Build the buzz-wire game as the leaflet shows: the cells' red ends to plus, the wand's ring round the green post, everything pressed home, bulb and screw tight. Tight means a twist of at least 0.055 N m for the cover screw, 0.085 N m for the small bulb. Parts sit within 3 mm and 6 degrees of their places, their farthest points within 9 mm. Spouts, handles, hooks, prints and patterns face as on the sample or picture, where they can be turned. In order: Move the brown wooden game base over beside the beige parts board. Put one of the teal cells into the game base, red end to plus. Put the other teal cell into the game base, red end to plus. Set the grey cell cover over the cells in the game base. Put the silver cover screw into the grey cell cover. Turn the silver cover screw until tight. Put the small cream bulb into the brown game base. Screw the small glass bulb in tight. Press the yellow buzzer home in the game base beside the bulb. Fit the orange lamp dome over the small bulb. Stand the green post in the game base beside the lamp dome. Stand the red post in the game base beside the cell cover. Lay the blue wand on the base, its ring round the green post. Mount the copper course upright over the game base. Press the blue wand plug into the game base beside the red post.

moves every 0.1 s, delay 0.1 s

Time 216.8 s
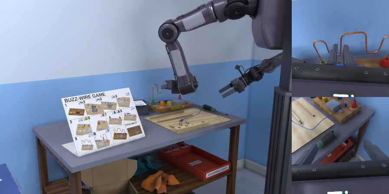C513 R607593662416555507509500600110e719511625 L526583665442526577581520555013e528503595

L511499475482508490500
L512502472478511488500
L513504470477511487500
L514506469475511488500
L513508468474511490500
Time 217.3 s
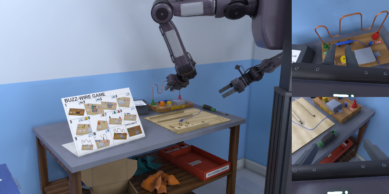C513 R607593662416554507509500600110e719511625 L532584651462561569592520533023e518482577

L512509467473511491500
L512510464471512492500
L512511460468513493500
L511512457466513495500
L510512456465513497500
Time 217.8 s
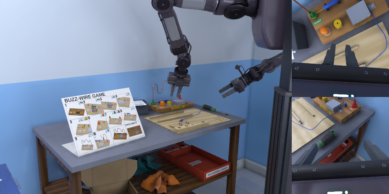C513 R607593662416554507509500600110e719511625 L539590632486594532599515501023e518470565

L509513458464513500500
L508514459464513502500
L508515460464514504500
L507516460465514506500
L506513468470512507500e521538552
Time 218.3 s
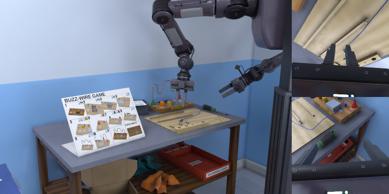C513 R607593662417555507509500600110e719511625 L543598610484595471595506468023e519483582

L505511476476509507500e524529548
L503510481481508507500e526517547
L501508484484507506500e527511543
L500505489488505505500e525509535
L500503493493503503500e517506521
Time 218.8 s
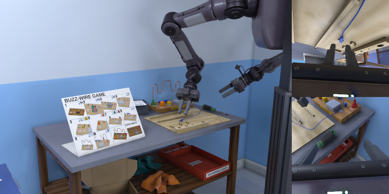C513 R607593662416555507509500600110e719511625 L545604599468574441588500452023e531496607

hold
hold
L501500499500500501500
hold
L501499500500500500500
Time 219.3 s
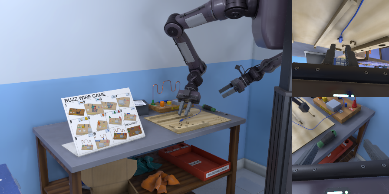C513 R607593662417555507509500600110e719511625 L545605597465571439587500450023e536497612

hold
hold
L500502498500499500500
L499507496500498500500
L498510495e505503505
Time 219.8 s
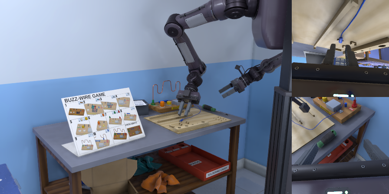C513 R607593662416555507509500600110e719511625 L544606597466571438587500451023e536498612

L498510496e506501507
L499507497e505502505
L500504497
hold
hold
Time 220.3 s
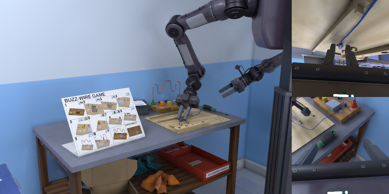C513 R607593662416555507509500600110e719511625 L544610596466571438588500452023e538499614

L501500499500500500477
hold
hold
hold
hold
hold
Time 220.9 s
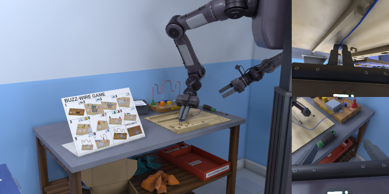C513 R607593662416555507509500600110e719511625 L544610596466571438588500452009e538499614

hold
hold
L500492499
L501485501501499499500
L503483512508496496500
L504483524515492493500
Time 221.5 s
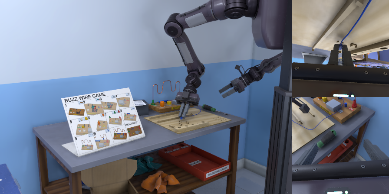C513 R607593662416554507509500600110e719511625 L544607597468573439588499453008e536497613

L505483533520489491500
L506484539523488491500
L506486542524488492500
L506488544524488493500
L506489545525488494500
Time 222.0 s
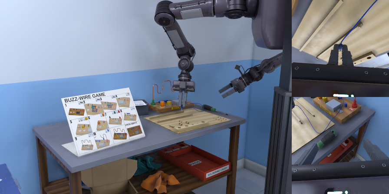C513 R607593662416554507509500600110e719511625 L546598617491595469596500473008e523484595

L505490545525489495500
L504492546525489497500
L504493547526488498500
L503493547526488498500
L502494547526488499500
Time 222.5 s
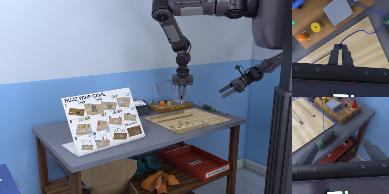C513 R607593662416555507509500600110e719511625 L548594643500599516600501495008e519480581

L502497546526488501500
L502499545525489502500
L502501544524489503500
L501505539523490504500e508514530
L501508526518492504500
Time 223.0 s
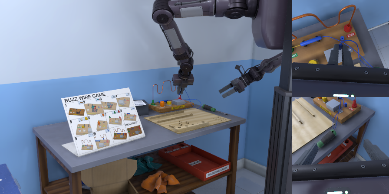C513 R607593662417555507509500600110e719511625 L549593669489581557598501518008e519482584

L500508515512495503500
L501507504506497502500
hold
hold
hold
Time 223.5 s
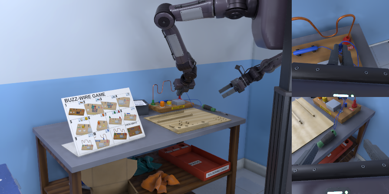C513 R607593662416555507509500600110e719511625 L549596675482571568597501525008e522487593

hold
hold
hold
L501500499
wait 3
L501500499
L501501499
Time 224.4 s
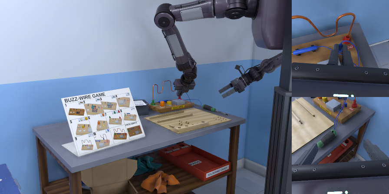C513 R607593662416555507509500600110e719511625 L549597675482571568597501525008e523487593

L500502499
L500502499
L501502499
L501502499
hold
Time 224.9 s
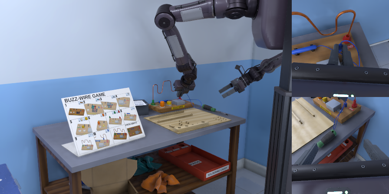C513 R607593662416555507509500600110e719511625 L549598675482571568597501525008e523488594

hold
L500504499
L500507499
L500510499
L500513499
L500513499
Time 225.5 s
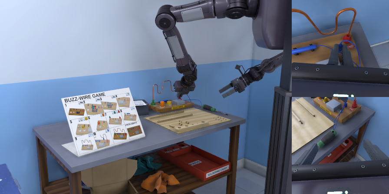C513 R607593662416554507509500600110e719511625 L549599675481570569597501525008e524489595

L500516498498501499500
L500516498
hold
hold
hold
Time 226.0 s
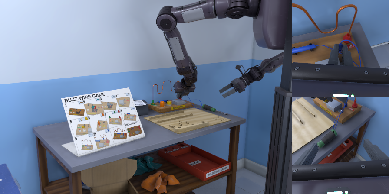C513 R608593661416554507509500600110e719511625 L549600675481568570597500526008e524490596

hold
L500513499495501499500
L500512500494501499500
L500513501493501499500
L500514501493501499500
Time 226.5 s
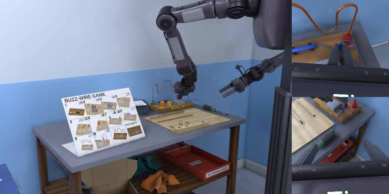C513 R607593661416554507509500600110e719511625 L549600675481570569597500526008e524490596

hold
hold
L500515502495499499500
L500516502495498499500
L500516502495501499500
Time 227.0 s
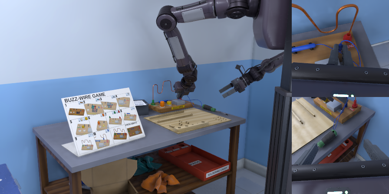C513 R608593661416554508509500600110e719511625 L549600675480571567596501528008e524490597

L500517502495506499500
L500517502495506499500
hold
hold
L500510501497501500500
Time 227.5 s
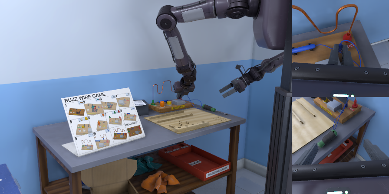C513 R608593661416554508509500600110e719511625 L549600675483571568597500524008e524490596

L500503499499500501500
L500501499500500501500
L501499499
L501498500
L501497500
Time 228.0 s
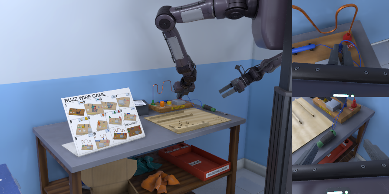C513 R607593662417555507509500600110e719511625 L549600675482571568597501524008e524490595

hold
hold
L501502499
L501507499499500500500
L501511498498500500500
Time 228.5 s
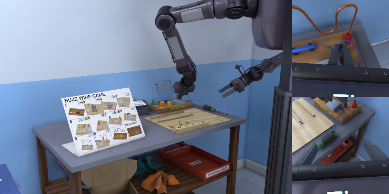C513 R607593662416554507509500600110e720511625 L549600675482571568597501525008e524490595

L500515498497500499500
L500517497496501499500
L500519497495501499500
L500519497
L500520497
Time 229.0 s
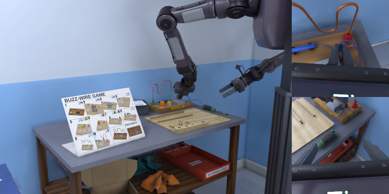C513 R608593661416554507509500600110e719511625 L549601675481570569597500526008e524491596

hold
hold
L501515498496502499500
L501509498497502500500e502499505
L501504498498502500500
L501500499
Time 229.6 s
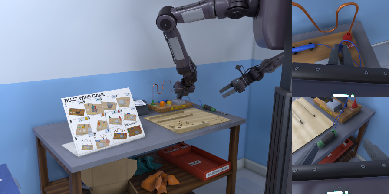C513 R607593662416554507509500600110e719511625 L549601675481570569597500526008e524490596

L501500499499501500500
hold
hold
hold
L501500499500500500511
hold
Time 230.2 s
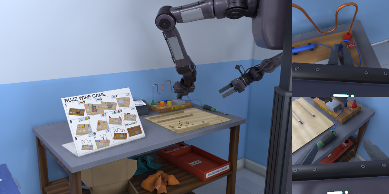C513 R607593662416555507509500600110e719511625 L549601675482571568597500524008e524490596

hold
hold
hold
hold
L502494496
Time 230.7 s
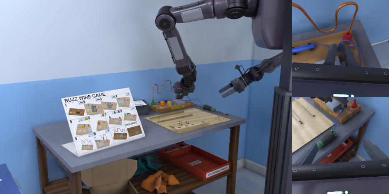C513 R607593662416555507509500600110e719511625 L549601675483571568597500524019e524490596

L503490492
L503487489
L503484485
L505482475
L505482463500500501526
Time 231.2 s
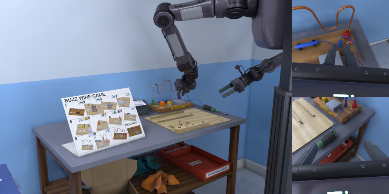C513 R607593662416554507509500600110e719511625 L550595670483571568597500524019e522487591

L504485455
L504488454500500500500
L503492462
L502494474
L501497486
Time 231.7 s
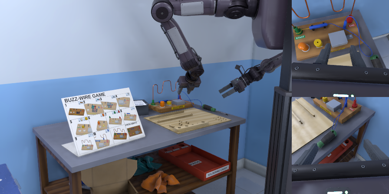C513 R607593662416554507509500600110e719511625 L552588648482571568597501525045e518481576

L501499496
hold
hold
hold
hold
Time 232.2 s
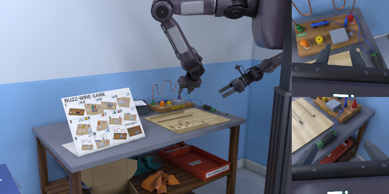C513 R607593662416555507509500600110e719511625 L552588646482571568597501525045e518480575

hold
hold
hold
hold
hold
